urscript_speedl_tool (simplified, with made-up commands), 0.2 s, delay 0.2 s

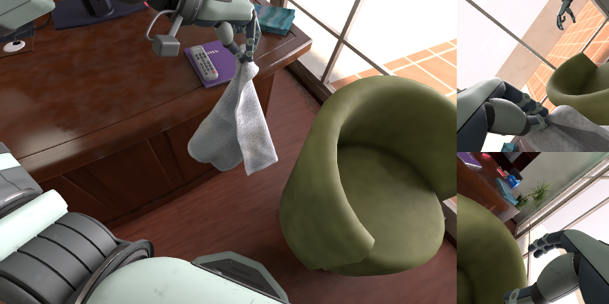R 625 321 244, -12 93 36, -26 -38 89, 62, tips 13 2 105, 20 77 106, 6 77 105, -8 34 55. L 30 231 346, 32 94 12, -89 34 -30, 0, tips 13 -32 106, 21 -42 105, 6 -43 106, -9 -36 47. Camera 1236, 0 84 54, 100 0 0

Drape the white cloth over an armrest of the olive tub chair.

right: speedl(in_tool([0.000, 0.000, 0.000, 0.00, 0.00, 0.00]), a=5)
right: rq_move(58)
right: set_thumb([0.000, 0.000, 0.000])
right: set_index([0.000, 0.000, 0.000])
right: set_middle([0.000, 0.000, 0.000])
right: set_ring([0.000, 0.000, 0.000])
left: speedl(in_tool([0.027, -0.030, 0.002, -0.02, 0.03, -0.01]), a=5)
left: rq_move(253)
left: set_thumb([0.000, 0.000, 0.000])
left: set_index([0.000, 0.000, 0.000])
left: set_middle([0.000, 0.000, 0.000])
left: set_ring([0.000, 0.000, 0.000])
